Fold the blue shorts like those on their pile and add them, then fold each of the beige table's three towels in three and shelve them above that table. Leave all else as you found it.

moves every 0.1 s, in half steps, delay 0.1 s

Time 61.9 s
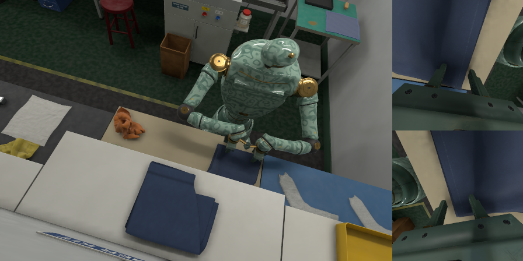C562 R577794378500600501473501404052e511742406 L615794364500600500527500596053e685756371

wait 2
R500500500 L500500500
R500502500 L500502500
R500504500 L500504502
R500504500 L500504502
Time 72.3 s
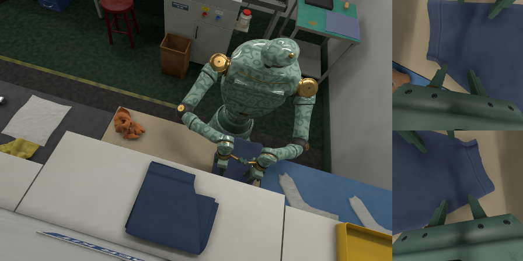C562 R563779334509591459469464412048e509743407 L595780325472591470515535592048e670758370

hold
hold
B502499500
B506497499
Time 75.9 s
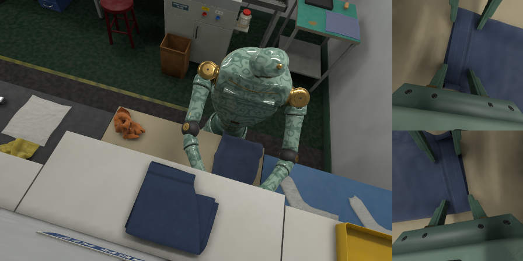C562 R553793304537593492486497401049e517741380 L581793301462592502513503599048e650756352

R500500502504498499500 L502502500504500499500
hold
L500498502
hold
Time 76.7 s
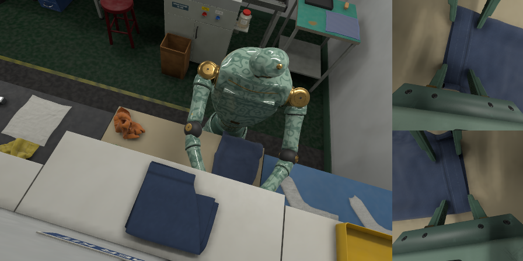C562 R553793304537593495487500401048e521739378 L581793301463593505513500599048e649755352

R501498512 L502498510
R501500512 L503500514
R502502514 L502502514
R501504510 L501502510
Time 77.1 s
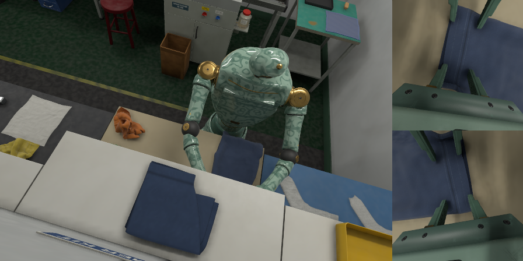C562 R553793306537593495487500401049e518741380 L582794303463593505513500599048e651756352

R501504506 L500504506
R500504502 L501504504
R500504502 L500504502
hold
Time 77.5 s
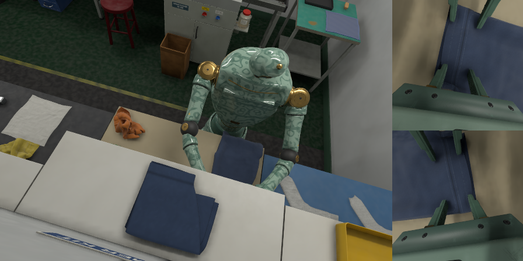C562 R553795307537593495487500401049e516742381 L582795304463593505513500599048e651758353

hold
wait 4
R500502500 L499502502
R502504500 L499504502
R502504501 L498504500
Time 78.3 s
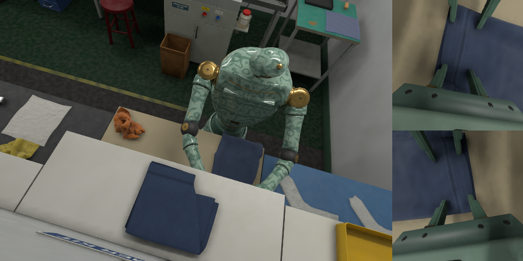C562 R554795307537593495487500401049e517743380 L581795304463593505513500599048e651758353

R502504501 L498504500
R502504501 L499504502
R502504500
hold
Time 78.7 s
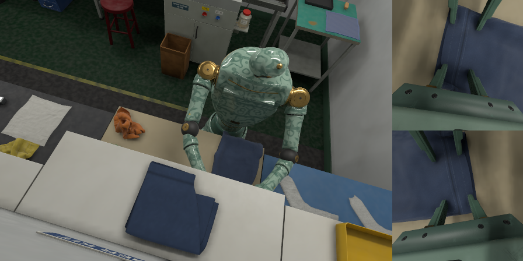C562 R554796307537593495487500401048e517743381 L581795304463593504513501599048e651758353

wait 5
R502504500
L498506500
hold
L499504502
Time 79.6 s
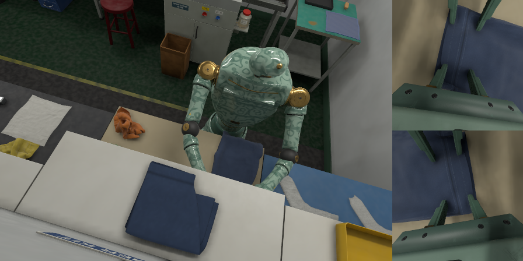C562 R554796307537593495487500401049e518743380 L581795304463593504513501599048e651758353

hold
hold
R502504501
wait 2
R500504500500500500493 L498506500502502500493
hold
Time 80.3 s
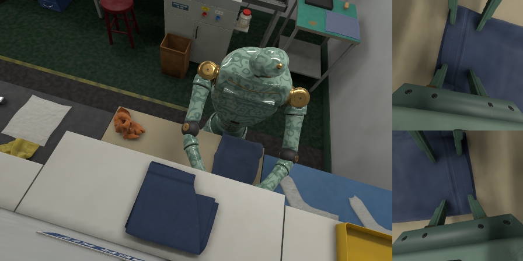C562 R554796307537593495487500401049e517743380 L581795304463593504513501599048e651758353

L499504502
R502506500
R502504500500500500492 L499506502500500500493
R500504500
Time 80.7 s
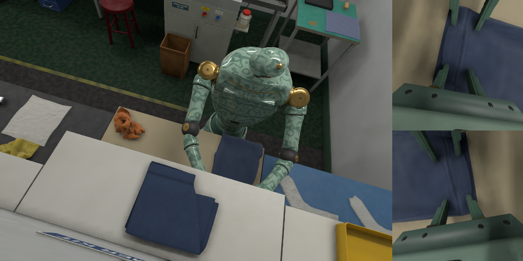C562 R554796307537593495487500401035e518743380 L581795304463593504513501599035e651758353

R500506500500500500492 L500506502502500500492
hold
R500504500498500500492 L499506502502500500492
hold
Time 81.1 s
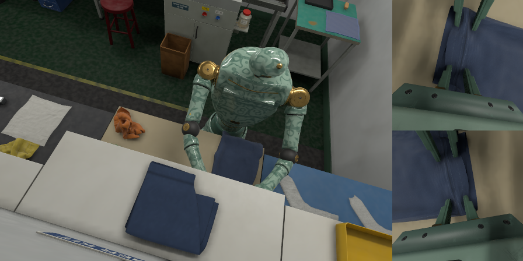C562 R554796307537593495487500401021e518743380 L581795304463593504513501599021e651758353

R498506500500500500491 L500506502502500500492
hold
R498506499500500500494 L500508502502500500494
hold
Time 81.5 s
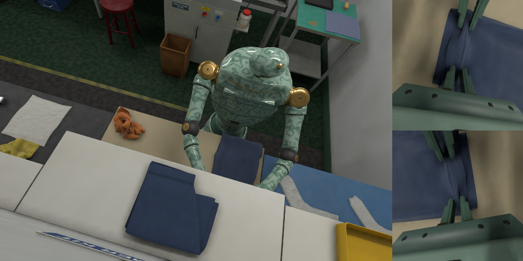C562 R554796308537593495487500401012e518743380 L581795304463593504513501599006e651758353

R498506499500500502494
R498506499500500502494
R498506499498502500494
hold
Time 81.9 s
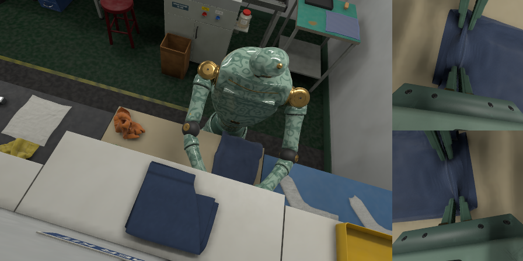C562 R554796307537593495487500401011e518743380 L581795304463593504513501599006e651758353

R498506499500500500500
L500506500
hold
hold
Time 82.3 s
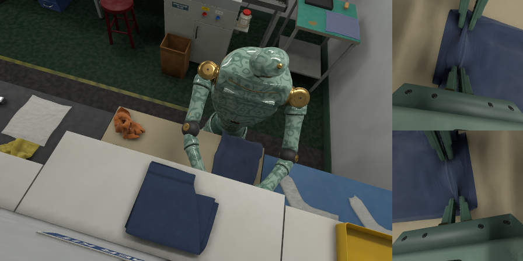C562 R554796307538593495487500401011e518743380 L581795304463593505513500599006e651758353

L500508502
hold
hold
hold
hold
hold
hold
hold
hold
hold
hold
hold
hold
hold
L500506500
hold
L500508502
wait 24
L500508500
hold
hold
hold
hold
R500502500497502503500 L501502504498498499500
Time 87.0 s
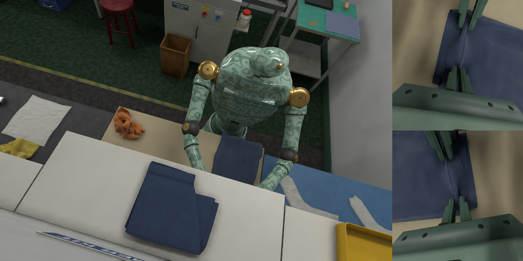C562 R554796307538593495487500401011e518743380 L581795304463593505513501599006e651758353

R500496502495502503500 L501496506496498499500
R500488506491504506500 L502490508493498498495
R501480510489506507500 L502482510491496496500
R502476514487506507500 L503478512487496497500
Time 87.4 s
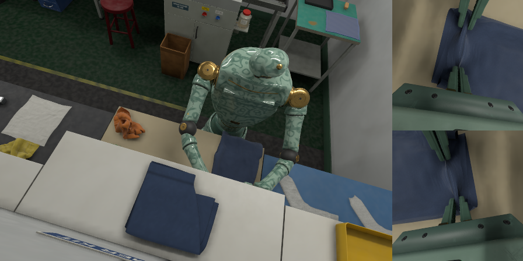C562 R555795308534593490485495401011e514744382 L581794305464593500512504599002e652759353

R504476515485508506500 L503476512483498498500
R504478515484508508500 L503478512483498498500
R504478517484508508500 L503478514483498496500
R504476517485508506500 L502480516483498496500
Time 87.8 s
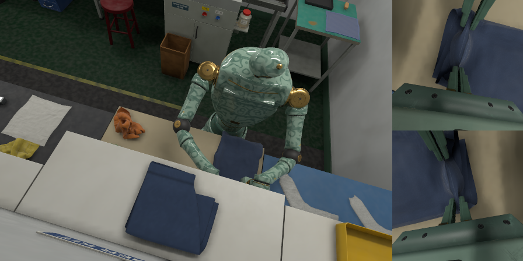C562 R555789312527593476479481404011e505747387 L582788308466593486510518598002e657760354

R503478520485508506500 L504480515483498498500
R503482520485508508500 L503482514483498498500
R504486517487508507500 L501486512485498500500
R503490514491506504500 L501490510489498499500
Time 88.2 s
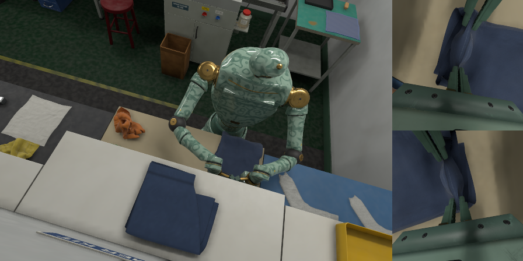C562 R556785315521591465475471408011e501747390 L582785311468591476509529595002e660761355

R502492510495504503500 L502494508493498498500
L501496504
hold
hold
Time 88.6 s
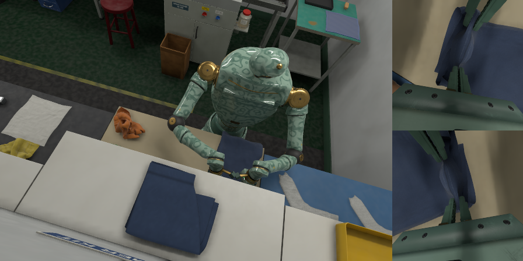C562 R557784316518590462473467409011e499747391 L582784312469591471508532594002e661761356

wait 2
R500500498502498500500 L500504498502500501500
R499502494503496497500 L500508494504502501500
R498506490507496496500 L500512492507502502500
R498510490511494493500 L499516490509500502500
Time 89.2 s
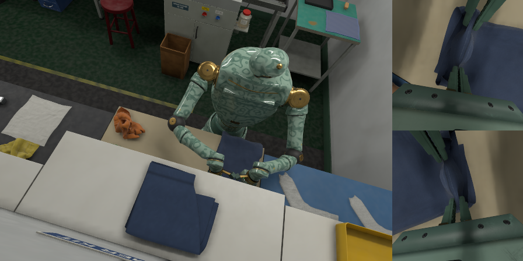C562 R556784316520591463474468409011e500747390 L582785311468591473508531595002e660761356

R497510486511494493500 L499518490511500501500
R494512485511494495500 L499516490513502503500
R495514487511492495500 L499516488513502503500
R497514488511492493500 L497514488513502503500
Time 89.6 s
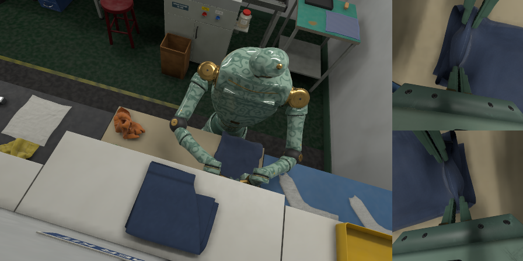C562 R556787313525593472477477405011e503746388 L582789309467592481509523597002e659761355

R498512490509496494500 L498512490510502499500
R496510491507498496500 L500510492506502499500
R499508494505498497500 L499506494504502499500
R499506496 L499504496
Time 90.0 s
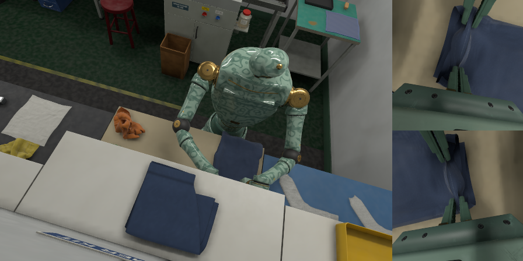C562 R555790310531593480480485403011e506746386 L582792306466593489510515598002e656760354

R498504499 L500500498502500500500
hold
hold
hold
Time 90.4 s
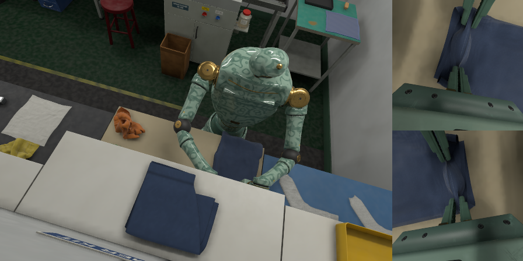C562 R555791310531593481481486403011e507746386 L581792305466594491511513599002e655759354

hold
hold
hold
R498498500
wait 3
L502498501500500500510
L502496501500498500523
L500492502498498500500
L501490504498500500519
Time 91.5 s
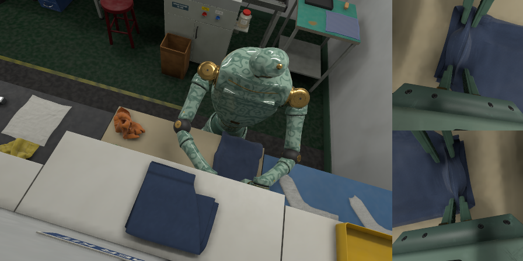C562 R554791310531593481481486403011e507746386 L582792306466593491510513599025e655759354

L501490504498500499500
L501490504496498499517
L499488502496498501500
L500490502496498501512
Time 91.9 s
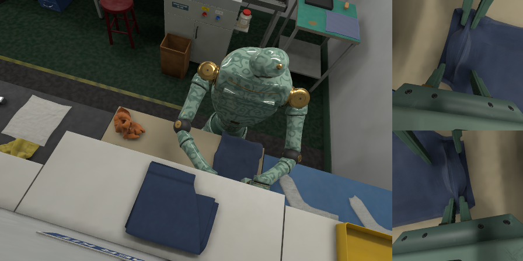C562 R554791310531593481481486403011e507746386 L582790306466593488509516598061e656759354

L500490502496498501500
L500492502496498501506
L500492502496500501500
L500494502
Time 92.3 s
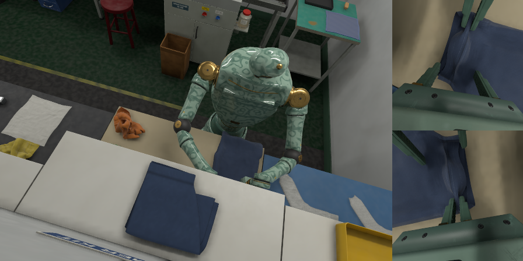C562 R554791310531593481481486403011e507746386 L582788306465593485508519598079e657759354

hold
hold
L497500497
L494500491501502498500
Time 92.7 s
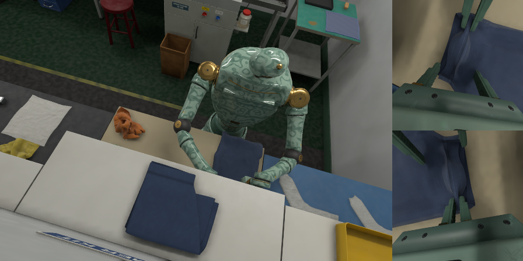C562 R554791310531593481481486403011e507746386 L582787306465592484508520598079e658759354

L490502486503502497500
L488502485503502497497
L488504485503504497497
L488506485505504497500
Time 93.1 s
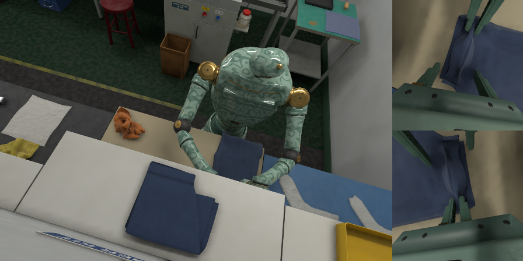C562 R554791310531593481481486403011e507746386 L580788303467594487510517598079e654757353

L490506486505504497500
L493508487505504497500
L495508489505504497500
L496508493507504496500
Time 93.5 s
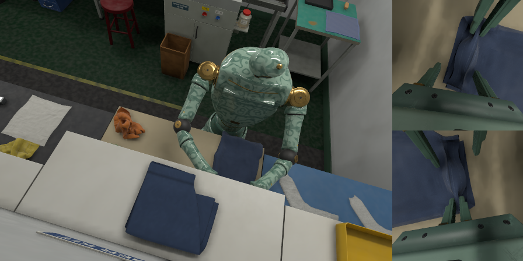C562 R554791310531593481481486403011e507746386 L578790300469595493514512598076e648754351

L497508495512504497500
L499510496515504496500
L500510498515504496500
L500508500513504495500
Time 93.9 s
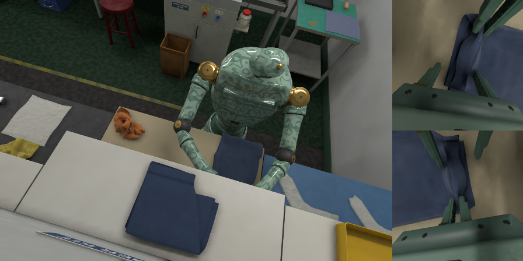C562 R554791310531593481481486403011e507746386 L577793299472596503517502598076e642750350

L502506501509504496500
L500504502506502499500
hold
L500498502500500500500
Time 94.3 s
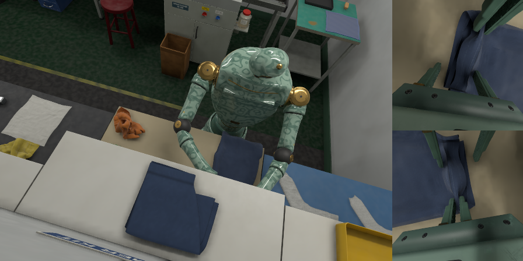C562 R554791310531593481481486403011e507746386 L577794299474596510519495598076e638747349

hold
hold
hold
L500502500
L500504500
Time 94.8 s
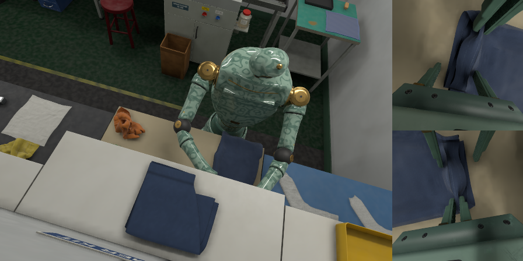C562 R554791310531593481481486403011e507746386 L577794299474596510519495598076e638747349

L500504502
L500504502
L500504500
L500504500
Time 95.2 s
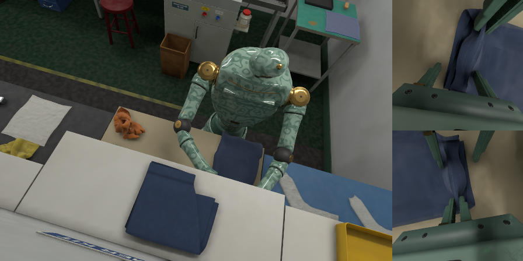C562 R554791310531593481481486403011e507746386 L577795299474596510519495598076e638747349

L500502502
L500500502
hold
hold
hold
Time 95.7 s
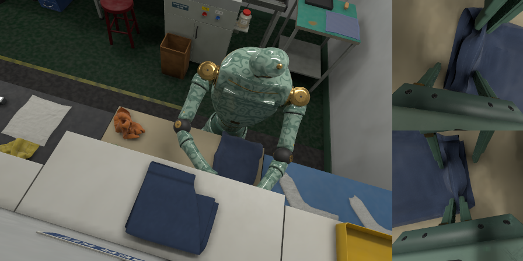C562 R554791310531593481481486403011e507746386 L577796299474596510519495598076e637748349

L500502502
L500504502
L500504500
L500504500
hold
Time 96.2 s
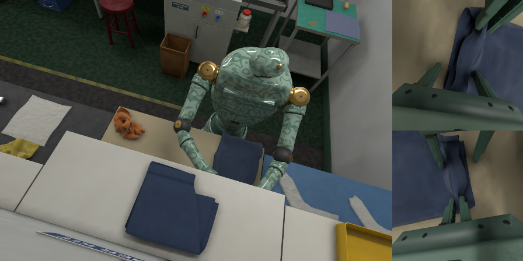C562 R554791310531593481481486403011e507746386 L577796299474596510519495598077e637748349

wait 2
L500504502500500500490
L501504506
L502504508502502500481
L502504508
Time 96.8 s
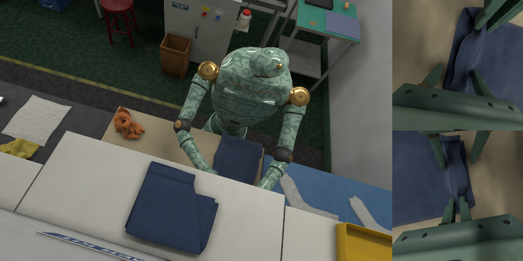C562 R554791310531593481481486403011e507746386 L577796300474596511520494598058e637748349

R500500500 L501504506502500500490
L502504508502500500500
L501506506502500500490
L502504508
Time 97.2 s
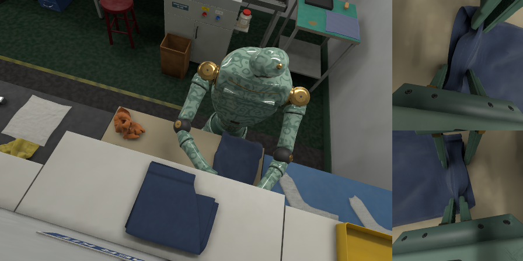C562 R554791310531593481481486403011e507746386 L577796301474596513520492598039e638748349

L503504505502502500490
L504506507
L503506505501500498490
L504504507501500498500
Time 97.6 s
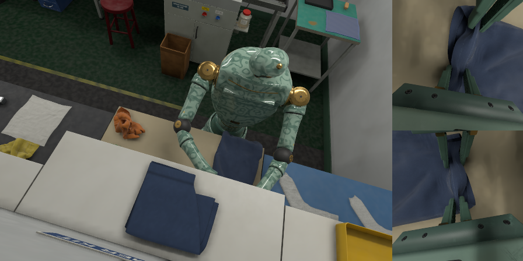C562 R554791310531593481481486403011e507746386 L577796302474596515521491597022e638748350

L501506506502502500490
L504506507502502500490
L504506509502500500491
L505506511502500500492
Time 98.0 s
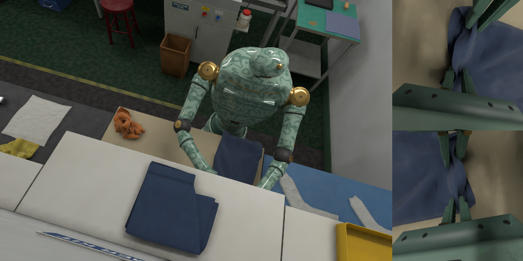C562 R554791310531593481481486403011e507746386 L578796303475595516521490597015e638749350

L504506509503500497493
L504506507503500497492
L503506505502500500493
L502508501500500500495
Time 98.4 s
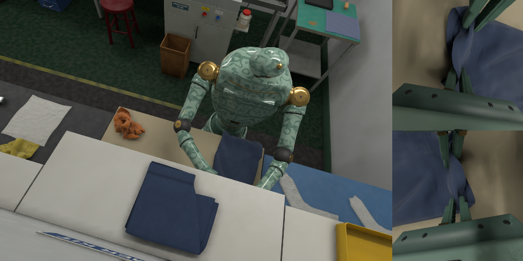C562 R555791310531593481481486403011e507746386 L578795304475595517521488597009e638749350

L502508500500500498495
hold
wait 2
L502508500500500500500
hold
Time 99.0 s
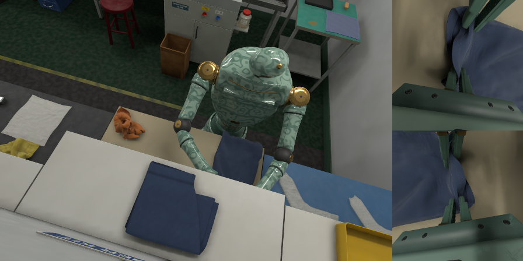C562 R555791310531593481481486403011e507746386 L578795304475595517522488597008e638749350

hold
L502508501496498499500
R500500502500502500500 L502506501492498502500
R501500504498502500500 L503504503486496503500
R501500506496504501500 L504500507483496504500
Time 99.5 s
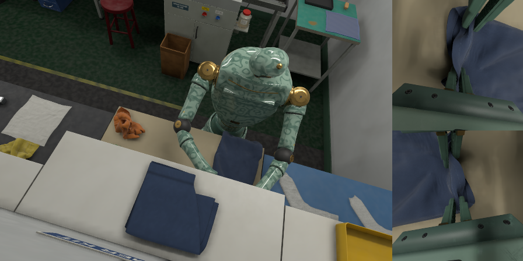C562 R555791310531593480480486403011e507746386 L578795304474596515521491597007e640750350

R502498508496504501500 L504496509481496505500
R502496510494504501500 L505492511481494505500
R503494512493506506500 L504488515480496503500
R502490514492508508500 L504484517480496501500
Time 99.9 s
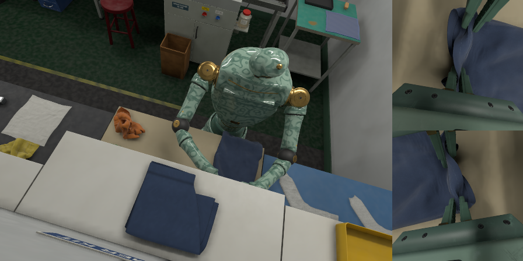C562 R555791311530592476478483404011e505747387 L578794306471596500517505598007e648756352

R502484516490508509500 L504482517480496501500
R503480518490508509500 L504478517478496504500
R503478520490506509500 L504474517478496504500
R503476520490506509500 L507472519480498501500
